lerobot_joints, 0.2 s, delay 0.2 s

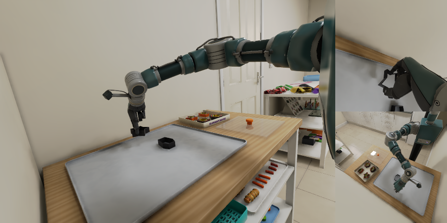R joints 100 23 -110 77 64 -74 91, 689 -87 941, 0 0 -100, 87 -49 0, 30, tips 15 14 124, 15 75 125, 6 44 66, -10 41 59, -21 40 54. Torso joints 662. Base. Camera 128 314 1147, 65 -73 -21, -75 -65 -12
{"j1.pos": 99.5, "j2.pos": 22.9, "j3.pos": -109.7, "j4.pos": 77.4, "j5.pos": 64.1, "j6.pos": -73.7, "j7.pos": 91.2, "grip.pos": 31, "thumb_x.pos": 15.1, "thumb_y.pos": 14.3, "thumb_z.pos": 124.2, "index_x.pos": 14.5, "index_y.pos": 75.1, "index_z.pos": 125.1, "middle_x.pos": 6.2, "middle_y.pos": 43.8, "middle_z.pos": 66.2, "ring_x.pos": -9.7, "ring_y.pos": 40.7, "ring_z.pos": 58.7, "little_x.pos": -21.4, "little_y.pos": 40.2, "little_z.pos": 53.7, "t1.pos": 661.5, "forward.pos": 0.0, "left.pos": 0.0, "turn_left.pos": 0.0}

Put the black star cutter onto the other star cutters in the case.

{"j1.pos": 101.7, "j2.pos": 39.7, "j3.pos": -112.2, "j4.pos": 84.7, "j5.pos": 63.7, "j6.pos": -62.7, "j7.pos": 76.2, "grip.pos": 16, "thumb_x.pos": 15.3, "thumb_y.pos": 26.9, "thumb_z.pos": 122.3, "index_x.pos": 15.9, "index_y.pos": 63.2, "index_z.pos": 123.1, "middle_x.pos": 6.3, "middle_y.pos": 44.8, "middle_z.pos": 63.1, "ring_x.pos": -9.7, "ring_y.pos": 42.1, "ring_z.pos": 55.9, "little_x.pos": -21.4, "little_y.pos": 41.2, "little_z.pos": 51.6, "t1.pos": 661.8, "forward.pos": 0.0, "left.pos": 0.1, "turn_left.pos": 0.0}
